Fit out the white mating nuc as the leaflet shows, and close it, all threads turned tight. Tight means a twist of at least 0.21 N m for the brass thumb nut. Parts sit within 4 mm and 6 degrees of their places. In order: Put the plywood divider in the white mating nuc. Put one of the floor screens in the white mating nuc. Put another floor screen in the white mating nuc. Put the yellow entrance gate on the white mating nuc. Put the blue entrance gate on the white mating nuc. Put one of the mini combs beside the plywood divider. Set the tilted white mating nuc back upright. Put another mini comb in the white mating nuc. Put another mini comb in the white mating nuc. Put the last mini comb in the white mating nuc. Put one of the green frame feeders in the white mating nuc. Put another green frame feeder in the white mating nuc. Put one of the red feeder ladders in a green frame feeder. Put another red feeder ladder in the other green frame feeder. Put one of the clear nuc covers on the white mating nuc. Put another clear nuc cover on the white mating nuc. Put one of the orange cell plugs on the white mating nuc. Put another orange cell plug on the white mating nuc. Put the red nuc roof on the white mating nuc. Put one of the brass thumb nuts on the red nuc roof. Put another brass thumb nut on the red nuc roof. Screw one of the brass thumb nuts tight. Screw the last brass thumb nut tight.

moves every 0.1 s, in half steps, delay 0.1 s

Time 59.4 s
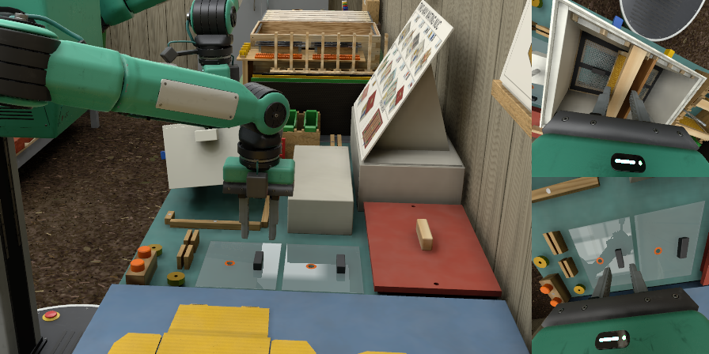C522 R500624502499600501600501493034e426541455 L476600583504600497474504596037e482519676

L458536654505422509500
L503504493500508500500 B500500500
hold
hold
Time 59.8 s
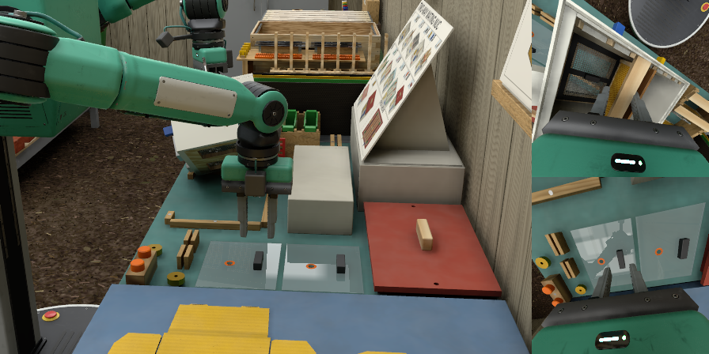C522 R500624503499600501600501493034e426542455 L476596586506599490471511595039e480519682

hold
hold
hold
L496512512507492503497
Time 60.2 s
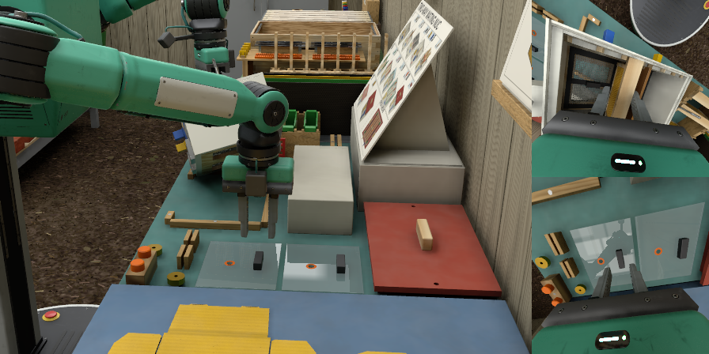C522 R500624503499600501600501493034e426541455 L476596586506599492470510595040e481518681

hold
L496508509507494503500
L497504507
L497502502
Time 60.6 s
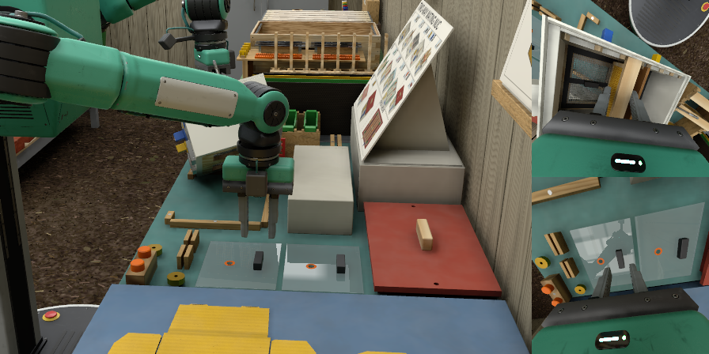C522 R500624503499600501600501493034e426541455 L476596586505600494468508594036e481518680

hold
L497500502
L497500502501498502503
L498500501501500502503
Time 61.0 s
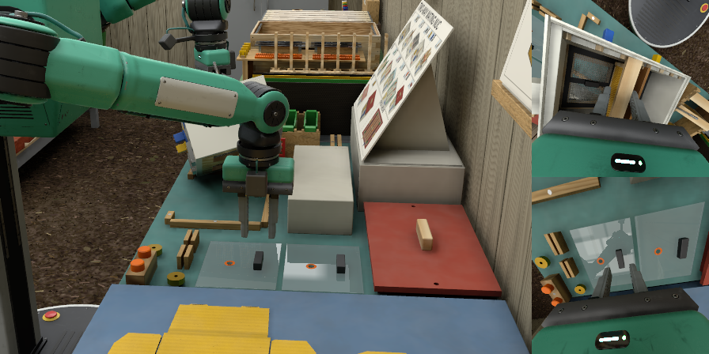C522 R500624503499600501600501493034e425541455 L476596585505600494467508594037e481518679

L498502504503500501500
hold
hold
L497500507
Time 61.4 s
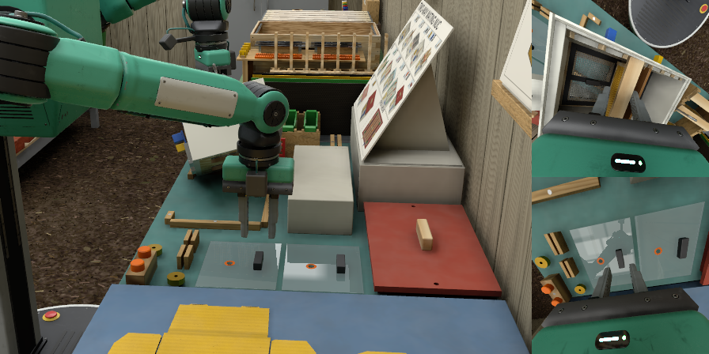C522 R500624503499600501600501493034e425541455 L476596585505600494467507594038e481518678

R499496503500500500528
R498488504502498499500
R498476504506496499500
R498454508513494499500
R497432514518492499500
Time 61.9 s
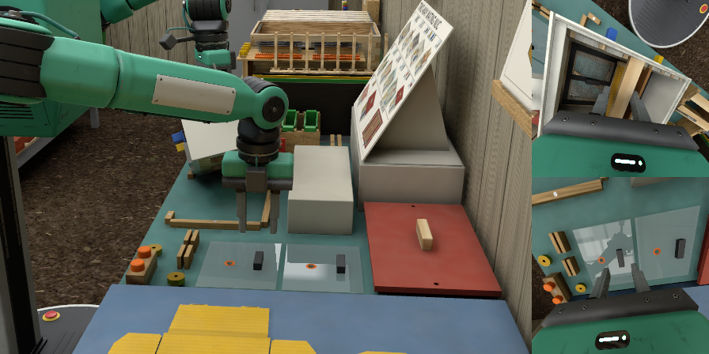C522 R500619503500600506600501496061e423541454 L476596585505600494467507594038e481518678

R491418524521488496500
R487416536524488497500e476488491
R482418548522488498500e486486497
R479422557521488496500e490486499
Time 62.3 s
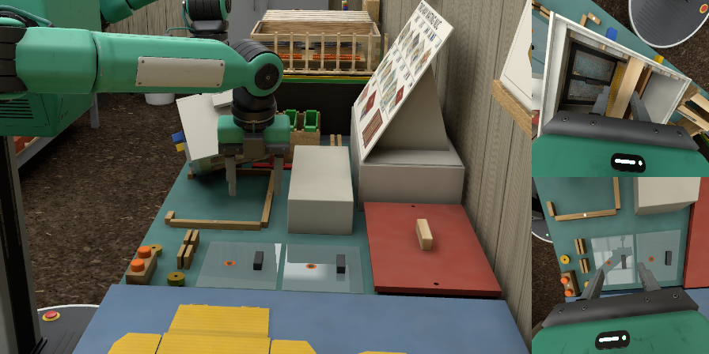C522 R497602510501598522600498504062e417539452 L476596585505600494467507594038e481518678

R475430562521490496500
R472434566519490496500
R472436569519490496500
R473436570519490496500
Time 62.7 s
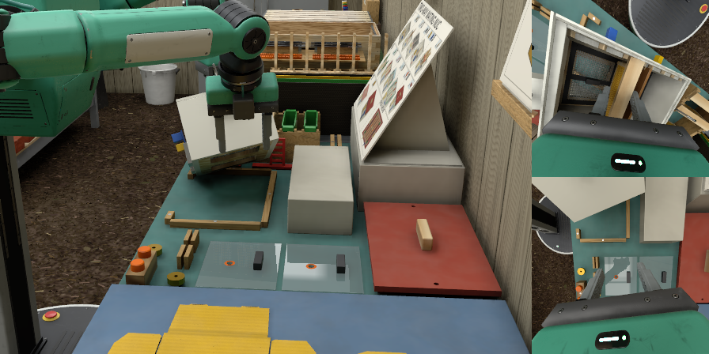C522 R492588523502594535599494512062e415537451 L476596585505600494467507594038e481518678

R472434569519492496500
R472434569520492495500
R471438571520490495500e502488503
R472446573522490494500e506488506
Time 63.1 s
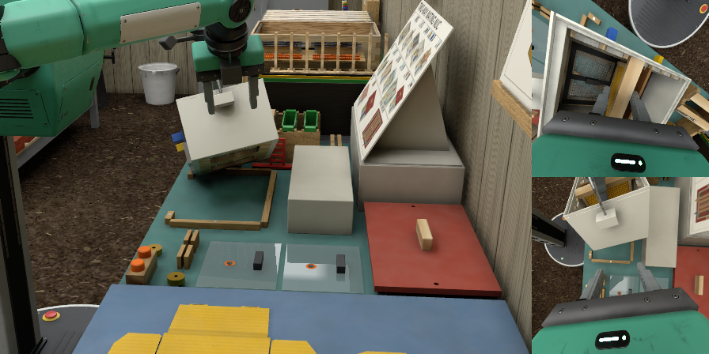C522 R486575537502588548598488517062e415535451 L476596585505600494467507594038e481518678

R479470574524490493500e509500504
R484500570525490492500e510512501
R492516552519492493500e513518502
R497516530511496495500e510516501
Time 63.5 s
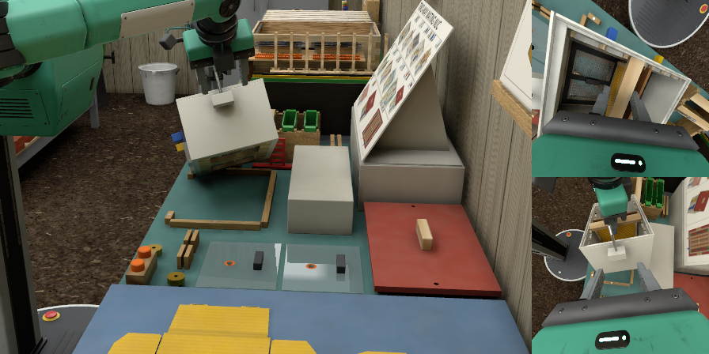C522 R483573551503579561596480521062e416536452 L476596585505600494467507594038e481518678

R498508513e505506501
hold
R498498504
hold
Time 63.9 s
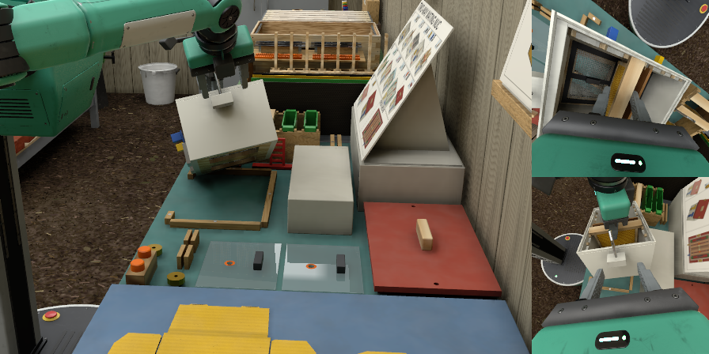C522 R483574552503578563595479521062e417537452 L476596585505600494467507594038e481518678

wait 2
R494502506499502498494
R488508512497504499500
R487516517496506498500
R487522522495508499500
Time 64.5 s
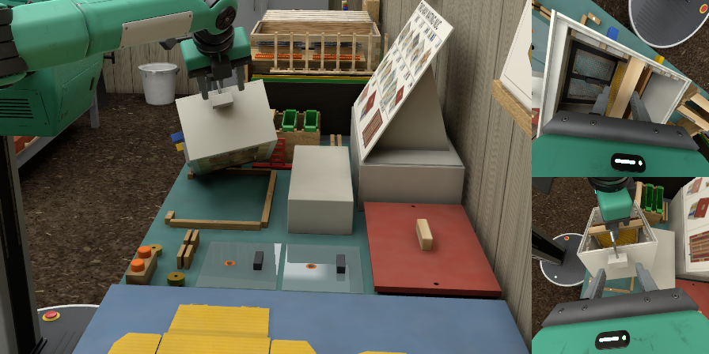C522 R482576554505579562596478519056e416537452 L476596585505600494467507594038e481518678

R491526524
R497526525
R501522521
R499516514
